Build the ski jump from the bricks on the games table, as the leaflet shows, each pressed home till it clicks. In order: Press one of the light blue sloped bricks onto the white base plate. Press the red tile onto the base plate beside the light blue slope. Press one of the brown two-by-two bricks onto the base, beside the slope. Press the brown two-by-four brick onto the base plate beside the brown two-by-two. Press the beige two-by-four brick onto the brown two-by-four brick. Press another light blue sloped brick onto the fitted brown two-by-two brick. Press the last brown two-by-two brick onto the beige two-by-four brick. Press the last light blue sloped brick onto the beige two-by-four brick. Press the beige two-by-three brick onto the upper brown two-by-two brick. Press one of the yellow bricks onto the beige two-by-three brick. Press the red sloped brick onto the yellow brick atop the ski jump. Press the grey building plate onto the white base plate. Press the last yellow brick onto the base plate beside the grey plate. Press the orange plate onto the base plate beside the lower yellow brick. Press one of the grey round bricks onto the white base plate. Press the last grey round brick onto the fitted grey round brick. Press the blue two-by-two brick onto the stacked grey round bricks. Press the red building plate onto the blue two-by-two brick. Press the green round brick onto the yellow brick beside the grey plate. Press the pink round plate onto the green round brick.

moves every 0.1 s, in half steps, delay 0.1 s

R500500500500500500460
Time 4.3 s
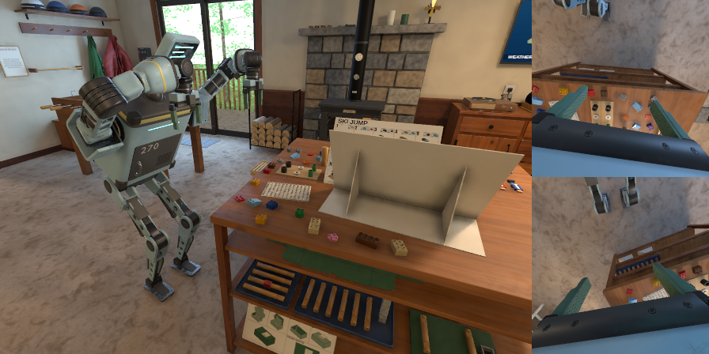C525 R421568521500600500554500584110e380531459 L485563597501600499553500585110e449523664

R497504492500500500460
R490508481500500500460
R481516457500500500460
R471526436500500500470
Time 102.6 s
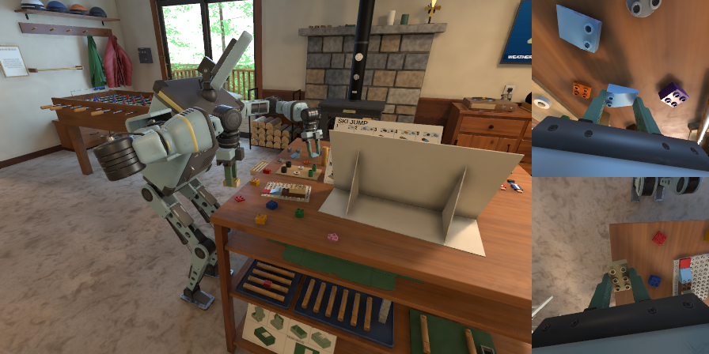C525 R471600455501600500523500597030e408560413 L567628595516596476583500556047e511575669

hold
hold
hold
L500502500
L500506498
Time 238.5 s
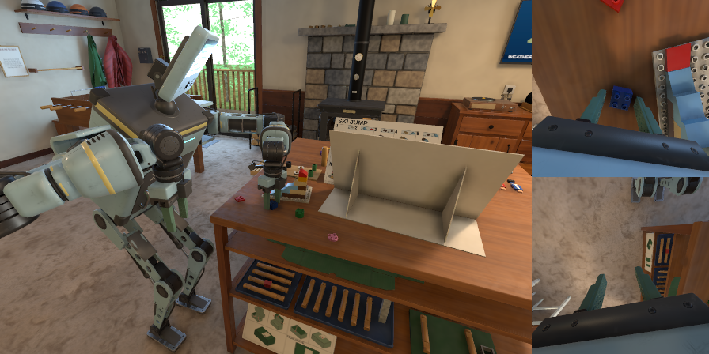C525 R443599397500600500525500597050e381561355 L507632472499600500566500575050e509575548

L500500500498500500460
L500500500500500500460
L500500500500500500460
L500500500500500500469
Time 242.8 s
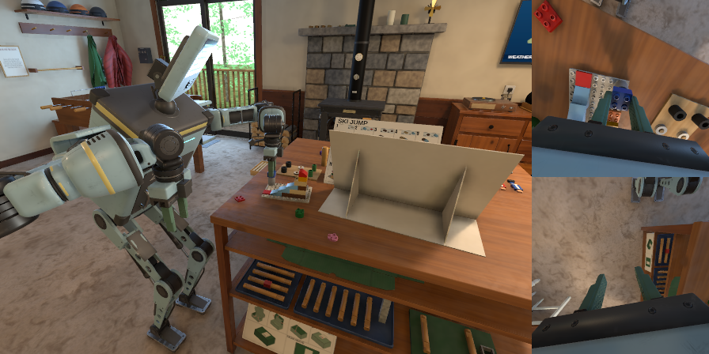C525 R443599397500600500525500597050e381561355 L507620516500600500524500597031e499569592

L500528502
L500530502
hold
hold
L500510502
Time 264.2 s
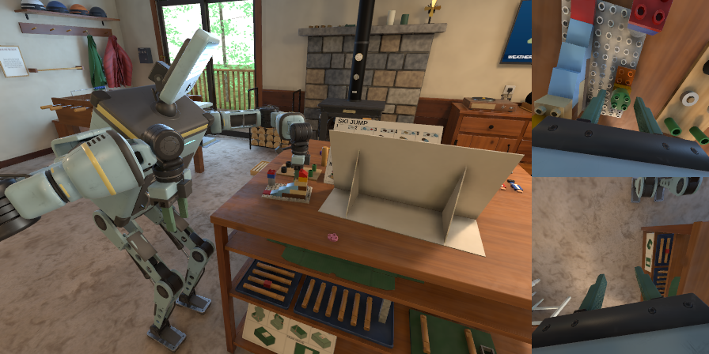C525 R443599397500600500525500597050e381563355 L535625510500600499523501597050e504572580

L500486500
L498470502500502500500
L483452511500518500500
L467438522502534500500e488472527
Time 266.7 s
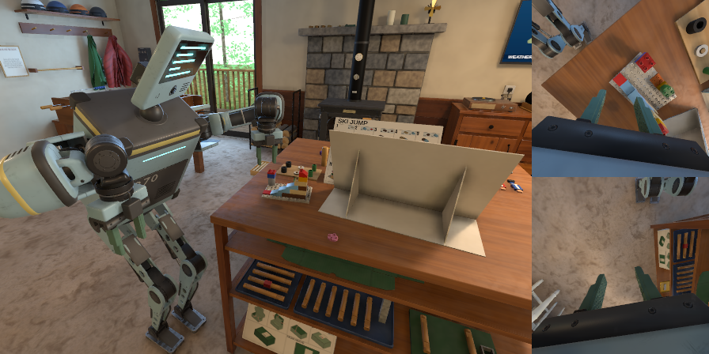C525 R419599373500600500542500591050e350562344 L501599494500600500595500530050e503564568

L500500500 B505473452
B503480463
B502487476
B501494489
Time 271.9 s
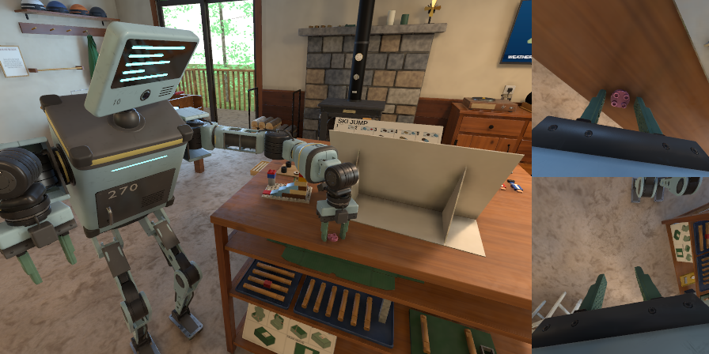C525 R393599356500600500556500583050e320563338 L554633425500600500599500517050e511577489

L500494500500500500460
L500496500500500500460
L500498500500500500460
L500500500500500500468
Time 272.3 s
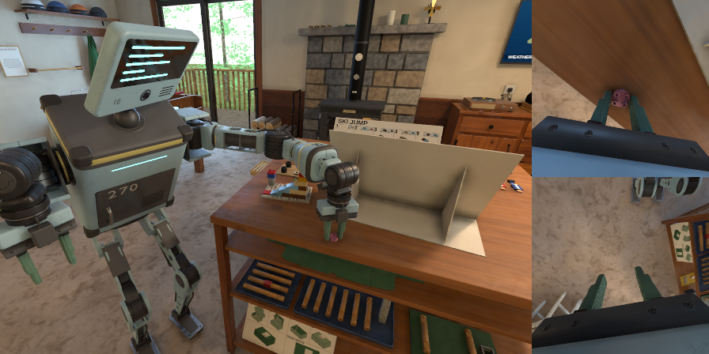C525 R393599356500600500556500583050e320563338 L554633425500600500599500517031e511577489

hold
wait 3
L500484500
L501466502500498500500
L501440502500490500500
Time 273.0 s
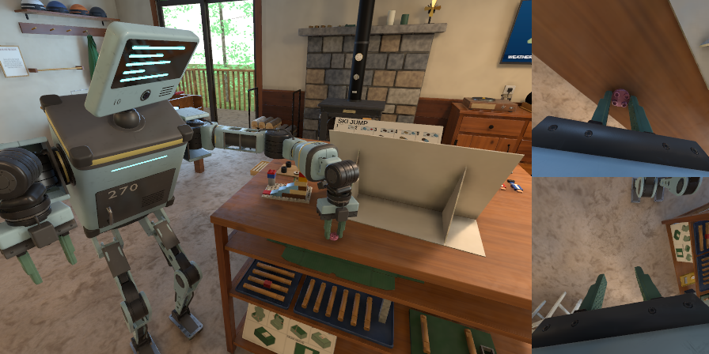C525 R393599356500600500556500583050e320563338 L554630425500600500599500517030e511576489

L496422507501482502500
L487410520500476500500
L478414540500472500500e510460547
L467434564500472500500e512470576
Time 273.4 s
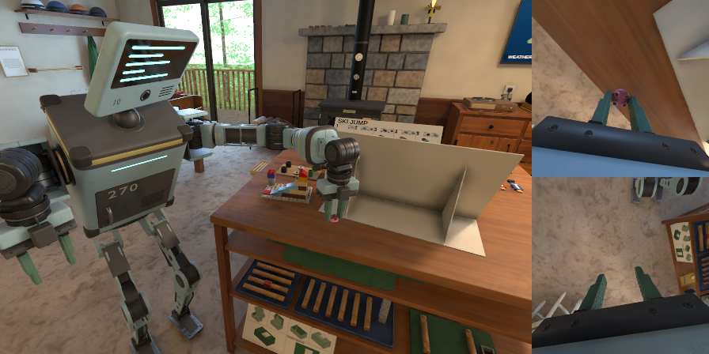C525 R393599356500600500556500583050e320563338 L552613428500600500595500531030e511570492

L455456580501472502500e508486598
L449480588501472502500e503500603
L448492591501472502500e496504606
L446500593501474502500
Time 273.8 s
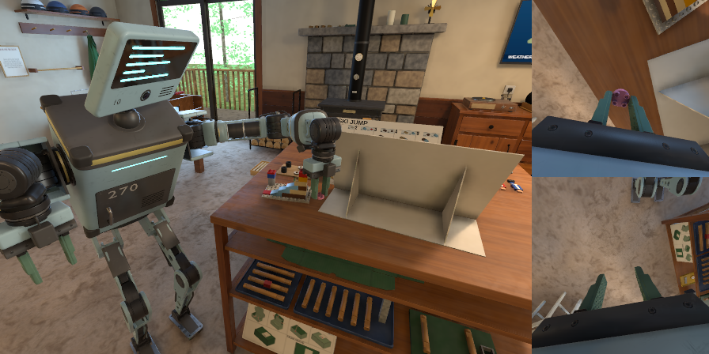C525 R393599356500600501556500583050e320563338 L542605445501600500586500550030e513566512

L446500593501474502500
L446500593502472501500
L446500593501472504500
L446502591501472502500
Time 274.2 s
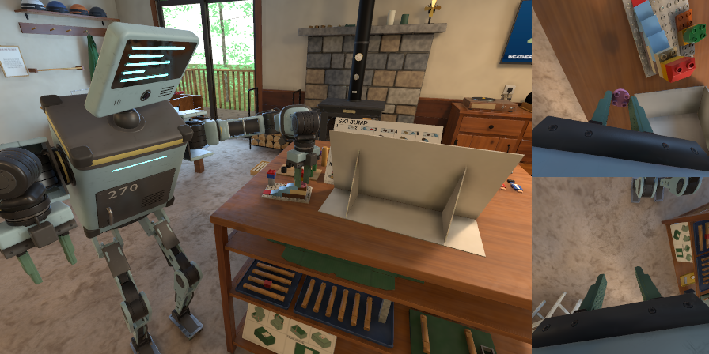C525 R393599356500600500556500583050e320563338 L529605468500600500573500569030e507569539

L446502593501472502500
L448500593501472502500
L453500593501474502500
L466502596501474502500
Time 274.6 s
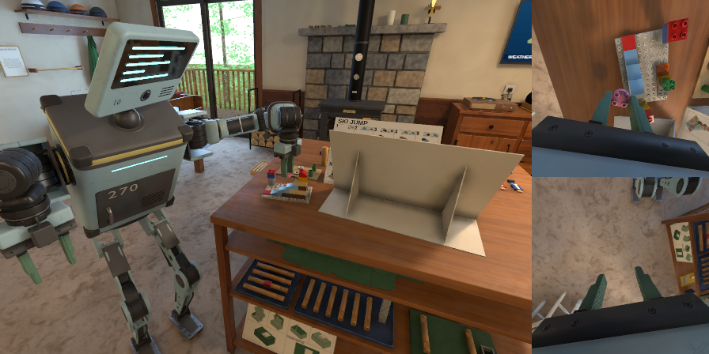C525 R393599356500600500556500583050e320563338 L519605485500600500559500581030e500570554

L487502598501472502500
L529502583501472502500
L566504562502474501500
L581516541502474501500
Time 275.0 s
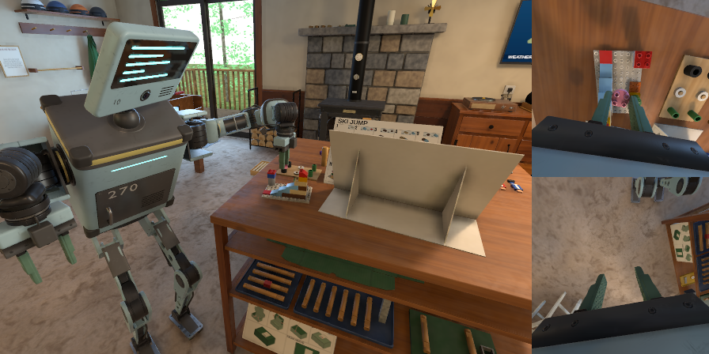C525 R393599356500600500556500583050e320563338 L523605505499600500539501592030e487571569

L577532527502476499500
L553546516499480498500
L527552507499486498500
L511544503
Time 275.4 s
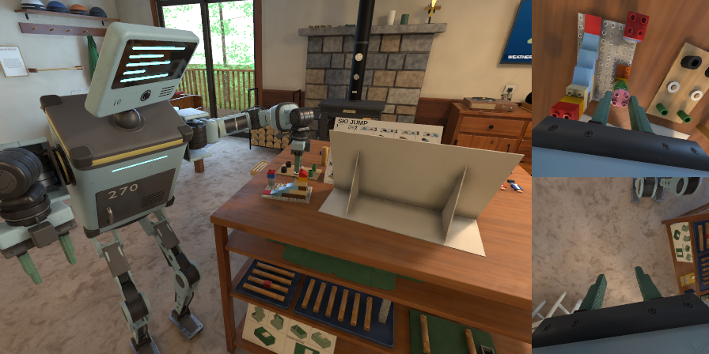C525 R393599356500600500556500583050e320563338 L534613510499600500526500597030e488572569

L502530499
L499514498500498500500
L500504500
hold
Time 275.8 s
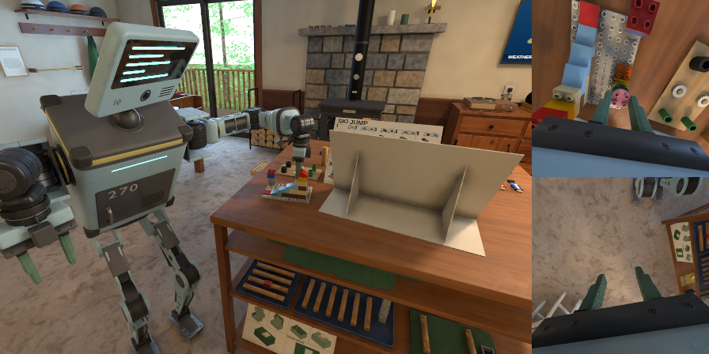C525 R393599356500600500556500583050e320563338 L535618510499600500523500597030e487572569

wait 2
L498508499
L495514497499502498500
L495510497
hold
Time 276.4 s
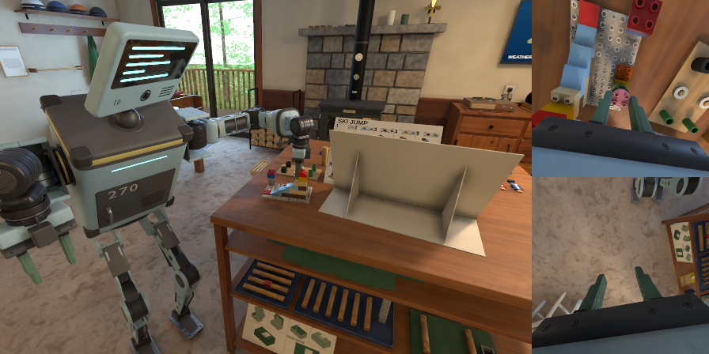C525 R393599356500600500556500583050e321563338 L534620510499600500524500597030e487572569

L500500500
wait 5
L501500502500498500500
L501504502
L500506500
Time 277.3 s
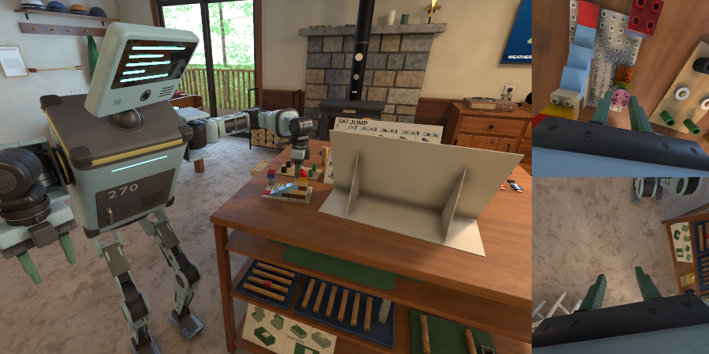C525 R393599356500600500556500583050e321563338 L534620510500600500523500597030e487572570

L500510500
L500514500
L500518500
L500524500
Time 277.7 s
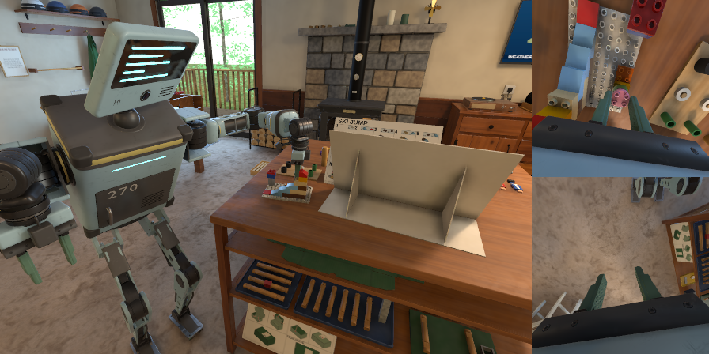C525 R393599356500600500556500583050e321563338 L534621510500600500523500597030e487572570

L500520500
hold
hold
L500510500
L500502500501500502520
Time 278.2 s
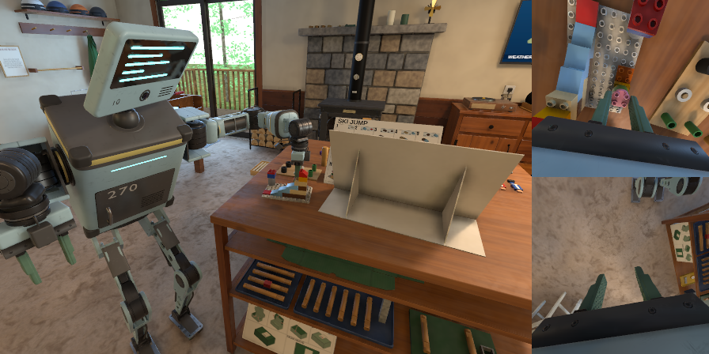C525 R393599356500600500556500583050e320563338 L534622510500600500523500597031e487572570

hold
hold
hold
L500496500
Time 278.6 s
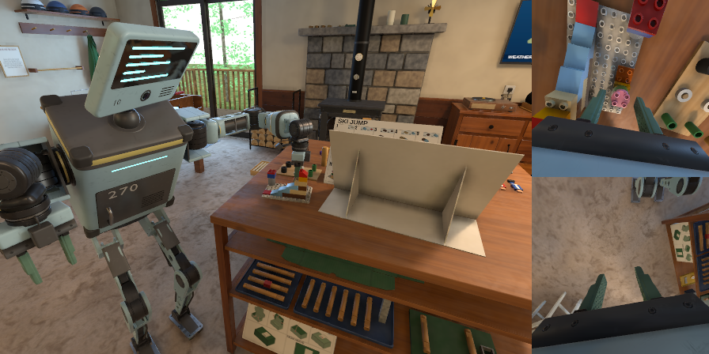C525 R393599356500600500556500583050e320563338 L534622510500600500523500597051e487572570

L500484500
L498466499
L490442488
L481426477
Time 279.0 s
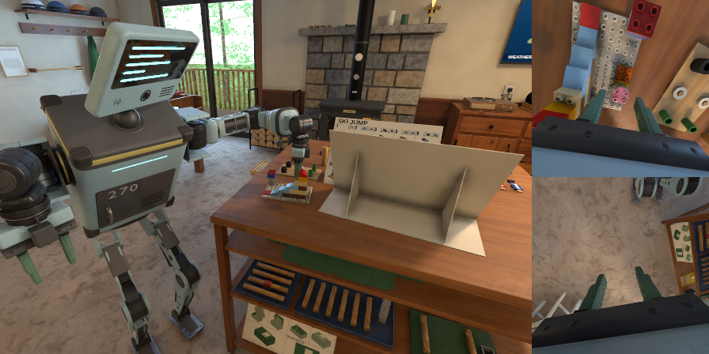C525 R393599356500600500556500583050e321563338 L533615509500600500523500597051e487571569

L464432454
L447448434
L436466423
L432482418
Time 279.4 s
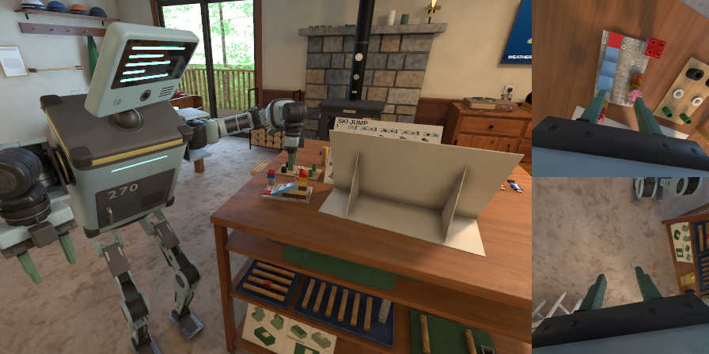C525 R393599356500600500556500583050e321563338 L525603498500600500523500597051e491571565

L431490416
Re501500502 L429494417500500500500e541492442
L429494417
L432492418
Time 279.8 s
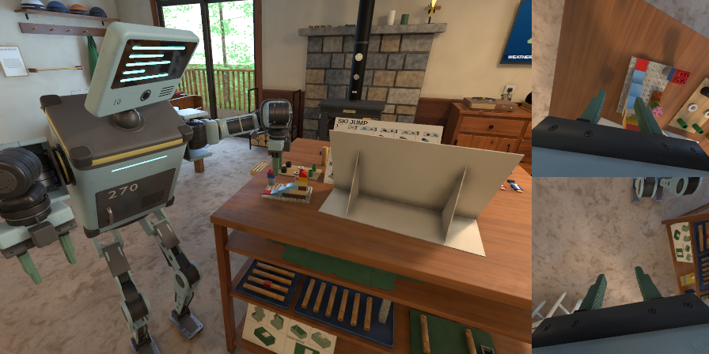C525 R393599356500600500556500583050e321563338 L508601477500600500523500597051e502570550

L435494421
L442494430
L456494449
L471496467e512490463
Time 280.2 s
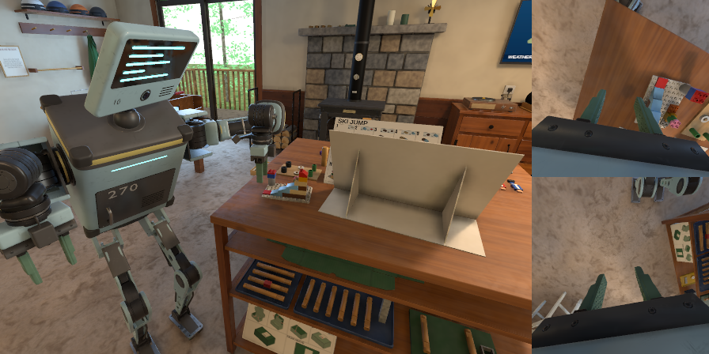C525 R393599356500600500556500583050e321563338 L495599462500600500523500597051e509569534

L487500483
L496500495
hold
hold
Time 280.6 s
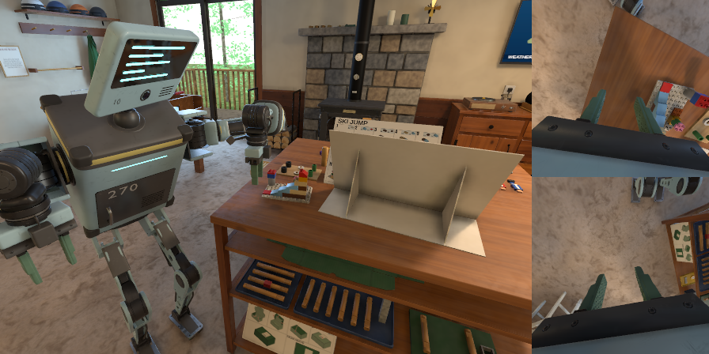C525 R393599356500600500556500583050e321563338 L493599460500600500523500597051e510568531

hold
hold
hold
hold
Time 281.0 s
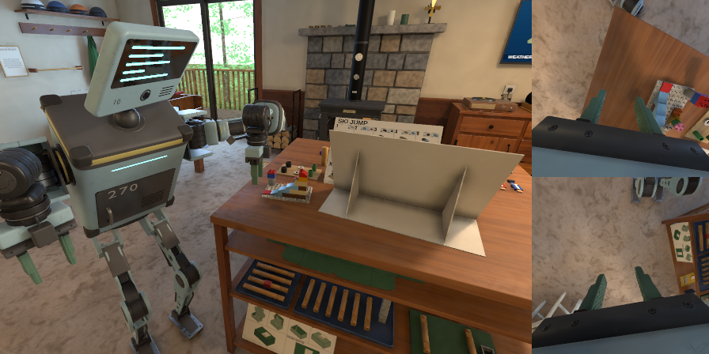C525 R393599356500600500556500583050e320563338 L493599460500600500523500597051e510568532

hold
hold
hold
hold
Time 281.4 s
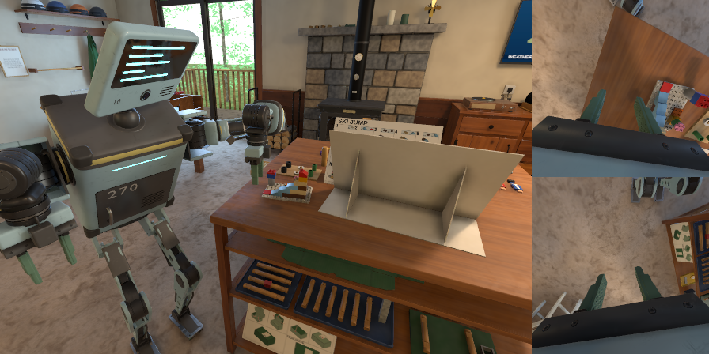C525 R393599356500600500556500583050e320563338 L493599460500600500523500597051e510568532

done
